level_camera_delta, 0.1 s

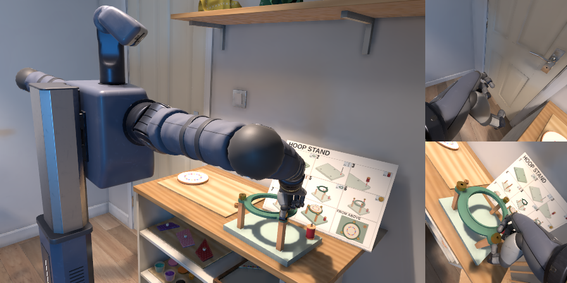R 233 466 876, 0 100 -1, 35 1 94, 18, tips 17 23 106, 17 70 107, 6 43 74, -10 40 63, -21 39 58. L -357 388 1522, 64 71 31, 44 0 -90, 39, tips 15 -10 115, 15 -84 116, 6 -43 74, -10 -40 66, -21 -39 60. Base. Camera 600, 1 26 96, 100 -4 0

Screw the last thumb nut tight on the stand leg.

R500500501500471500500t500500500i500500500m500500500r500500502l500500501 L500500500t500500500i500500500m500500500r500499499l500500500
